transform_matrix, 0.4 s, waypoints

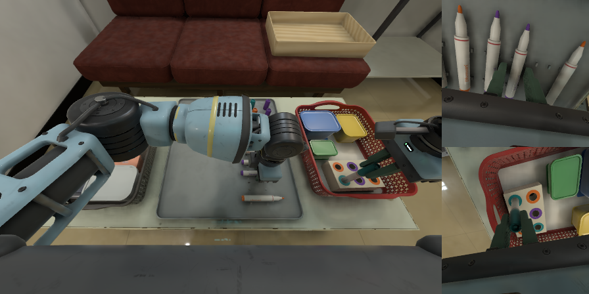R 441 -361 132, -1 0 -100, 100 1 -1, 18. L 475 -121 17, 0 0 -100, -100 0 0, 30. Base. Head 0 60. Camera 310 0 467, 50 0 -87, 0 -100 0
right matrix: -0.006 1.000 -0.008 0.441 1.000 0.006 -0.004 -0.361 -0.003 -0.008 -1.000 0.132; gripper: 0.018
left matrix: -0.002 -1.000 0.004 0.475 -1.000 0.002 -0.001 -0.121 0.001 -0.004 -1.000 0.017; gripper: 0.030
base: 0.000 0.000 0.000
head: 0.001 1.047

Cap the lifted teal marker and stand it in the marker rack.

right matrix: -0.017 1.000 -0.004 0.441 1.000 0.017 0.001 -0.361 0.001 -0.004 -1.000 0.133; gripper: 0.033
left matrix: 0.006 -1.000 0.004 0.475 -1.000 -0.006 -0.002 -0.120 0.002 -0.004 -1.000 0.018; gripper: 0.000
head: -0.001 1.047
